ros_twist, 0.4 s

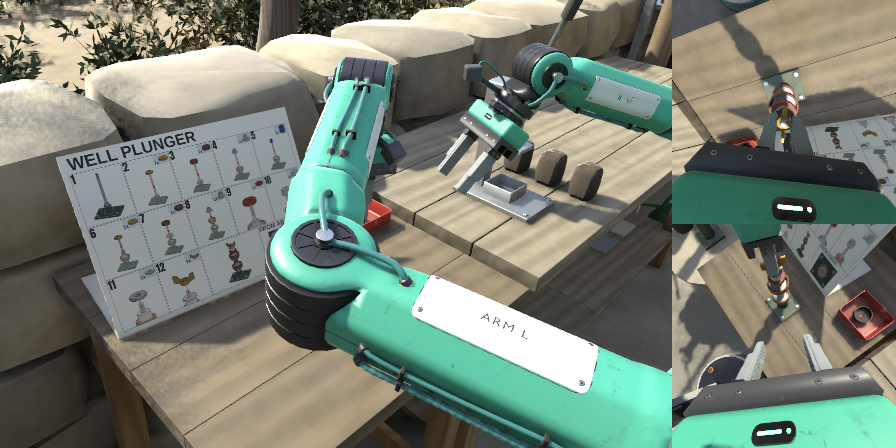R 650 49 241, 16 54 -83, 96 -28 0, 56. L 695 216 197, 0 0 -100, 26 96 0, 20. Camera 87 671 654, 69 -48 -54, -54 -84 5

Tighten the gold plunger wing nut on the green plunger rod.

right_twist: {linear: {x: 0.001, y: 0.000, z: 0.000}, angular: {x: 0.00, y: 0.00, z: 0.00}}
right_gripper: {position: 0.056}
left_twist: {linear: {x: 0.000, y: -0.001, z: -0.001}, angular: {x: -0.01, y: -0.01, z: -2.01}}
left_gripper: {position: 0.009}
